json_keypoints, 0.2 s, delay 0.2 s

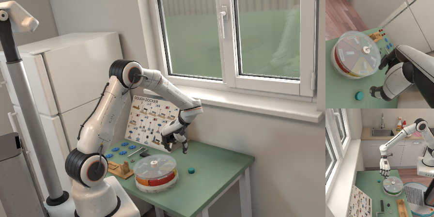R 550 305 153, 18 15 -97, -57 82 2, 42, tips 21 23 176, 22 110 179, 9 62 106, -14 57 94, -30 56 84. Base. Camera -69 -1045 957, 37 86 -36, 88 -44 -15
{"arm": {"points": [528.2, 287.5, 269.7, 567.9, 279.9, 152.5, 532.4, 330.7, 153.6], "thumb": [21.4, 22.7, 176.5], "index": [21.7, 110.2, 178.5], "middle": [9.2, 61.8, 105.6], "ring": [-14.1, 57.4, 93.8], "little": [-30.5, 55.8, 83.6]}, "base": [0.0, 0.0, 0.000]}

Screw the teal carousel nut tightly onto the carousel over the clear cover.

{"arm": {"points": [593.5, 290.9, 201.7, 613.8, 267.1, 81.7, 582.0, 320.6, 81.9], "thumb": [21.5, 22.3, 176.6], "index": [21.7, 110.4, 178.5], "middle": [9.2, 61.8, 105.7], "ring": [-14.1, 57.5, 93.9], "little": [-30.0, 55.4, 83.9]}, "base": [0.2, -0.1, 0.000]}
